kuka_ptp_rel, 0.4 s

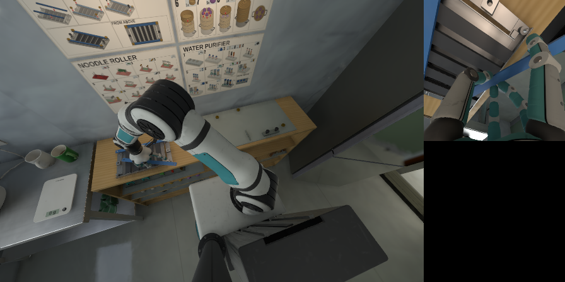R joints -50 40 100 0 40 -108, 409 423 873, 0 0 -100, -93 37 0, 16, tips 0 -18 147, 89 -29 146, 9 12 146, -10 12 146, -89 -29 145. Torso joints 701. Base. Camera 6 170 1631, 49 -15 -86, -30 -96 0

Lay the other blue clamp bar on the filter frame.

PTP_REL {A1 -2.65, A2 3.81, A3 -7.06, A4 -0.34, A5 3.65, A6 -15.57}
GRIP(1.1)
